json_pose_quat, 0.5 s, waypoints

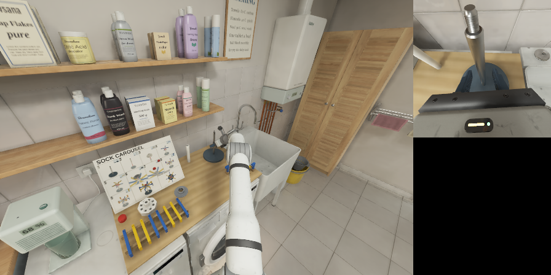R 853 -309 1011, 69 28 -67, 38 -93 1, 46. Base. Camera 6 114 1658, 78 -34 -52, -40 -92 0
{"arm": {"position": [0.853, -0.309, 1.011], "rotation": [0.075, -0.897, -0.177, -0.397], "gripper": 0.046}, "base": [0.000, 0.000, 0.000]}

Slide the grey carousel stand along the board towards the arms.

{"arm": {"position": [0.855, -0.309, 1.009], "rotation": [0.075, -0.897, -0.176, -0.398], "gripper": 0.006}, "base": [0.000, 0.000, 0.001]}
